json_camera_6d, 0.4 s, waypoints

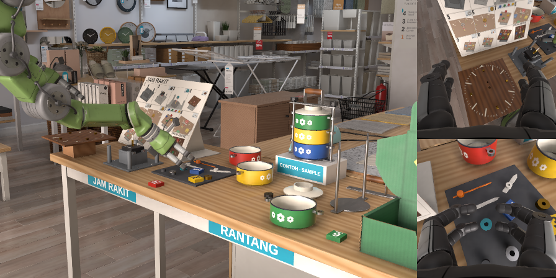R -68 78 1645, 70 60 40, 35 20 -92, 29, tips 18 -23 131, 18 23 131, -18 23 130, -18 -23 131. L -488 -150 1839, 72 57 39, 34 21 -92, 126, tips 18 74 147, 18 -74 147, -18 -74 147, -18 74 147. Base. Camera 462, 0 -98 -22
{"right": {"position": [-0.068, 0.078, 1.645], "rotation": [0.628, -0.775, 0.069, 0.350, 0.201, -0.915], "gripper": 0.029, "thumb": [0.018, -0.023, 0.131], "index": [0.018, 0.023, 0.131], "middle": [-0.018, 0.023, 0.130], "ring": [-0.018, -0.023, 0.131]}, "left": {"position": [-0.488, -0.150, 1.839], "rotation": [0.608, -0.793, 0.046, 0.338, 0.206, -0.919], "gripper": 0.126, "thumb": [0.018, 0.074, 0.147], "index": [0.018, -0.074, 0.147], "middle": [-0.018, -0.074, 0.147], "ring": [-0.018, 0.074, 0.147]}, "base": [0.000, 0.000, 0.000]}

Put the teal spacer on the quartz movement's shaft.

{"right": {"position": [-0.068, 0.087, 1.647], "rotation": [0.627, -0.776, 0.069, 0.351, 0.202, -0.914], "gripper": 0.029, "thumb": [0.018, -0.023, 0.131], "index": [0.018, 0.023, 0.131], "middle": [-0.018, 0.023, 0.130], "ring": [-0.018, -0.023, 0.131]}, "left": {"position": [-0.488, -0.150, 1.839], "rotation": [0.608, -0.793, 0.046, 0.338, 0.205, -0.919], "gripper": 0.126, "thumb": [0.018, 0.074, 0.147], "index": [0.018, -0.074, 0.147], "middle": [-0.018, -0.074, 0.147], "ring": [-0.018, 0.074, 0.147]}, "base": [0.000, 0.000, 0.000]}
